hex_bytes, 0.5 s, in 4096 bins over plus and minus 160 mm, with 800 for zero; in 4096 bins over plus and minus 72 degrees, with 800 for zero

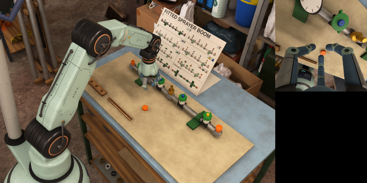R 51 998 1035, 0 100 0, 66 0 -75, 33, tips 0 -26 146, 21 12 145, -21 12 145. Base. Camera 1104, 0 71 70, 100 0 0

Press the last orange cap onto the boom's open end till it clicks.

57B9D09F07FB8041F0B3E8007D38118468238177CE824818800800800
